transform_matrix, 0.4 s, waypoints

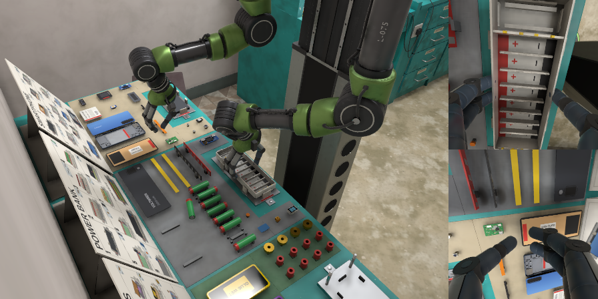R 323 -292 904, 20 -2 -98, 98 2 20, 16, tips 0 -17 145, 12 16 147, -12 16 147. L 159 -34 838, 0 0 -100, -100 0 0, 72, tips 0 44 145, 12 -45 146, -12 -45 146. Base. Camera 695 623 1670, -42 -61 -67, -83 56 2
right matrix: -0.011 0.979 0.204 0.323 1.000 0.016 -0.025 -0.292 -0.027 0.203 -0.979 0.904; gripper: 0.016; thumb: 0.000 -0.017 0.145; index: 0.012 0.016 0.147; middle: -0.012 0.016 0.147
left matrix: -0.003 -1.000 0.000 0.159 -1.000 0.003 -0.004 -0.034 0.004 0.000 -1.000 0.838; gripper: 0.072; thumb: 0.000 0.044 0.145; index: 0.012 -0.045 0.146; middle: -0.012 -0.045 0.146
base: 0.000 0.000 0.000

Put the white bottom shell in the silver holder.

right matrix: -0.011 0.979 0.203 0.323 1.000 0.016 -0.025 -0.292 -0.028 0.202 -0.979 0.904
left matrix: -0.005 -1.000 -0.002 0.159 -1.000 0.005 -0.003 -0.033 0.003 0.002 -1.000 0.836; gripper: 0.081; thumb: 0.000 0.050 0.145; index: 0.012 -0.050 0.146; middle: -0.012 -0.050 0.146
